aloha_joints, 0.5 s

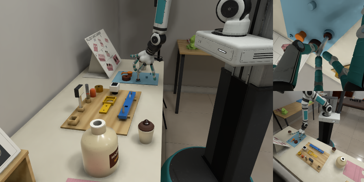R joints 49 45 128 -1 -25 -90, 385 -376 86, 35 -40 -85, 75 66 0, 20, tips 0 -17 145, 112 -37 130, 10 14 146, -11 15 146, -110 -36 132. Torso joints 766. Base. Camera 643 821 519, -18 -88 -43, -98 20 1
[0.861, 0.779, 2.242, -0.013, -0.439, -1.563, 0.13, 0.000, -0.017, 0.145, 0.112, -0.037, 0.130, 0.010, 0.014, 0.146, -0.011, 0.015, 0.146, -0.110, -0.036, 0.132, 0.766, 0.000, 0.000, 0.000]

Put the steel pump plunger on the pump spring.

[0.860, 0.796, 2.235, -0.011, -0.450, -1.564, 0.00, 0.000, -0.010, 0.147, 0.112, -0.037, 0.129, 0.006, 0.008, 0.147, -0.006, 0.008, 0.147, -0.113, -0.037, 0.129, 0.766, 0.000, 0.000, 0.000]
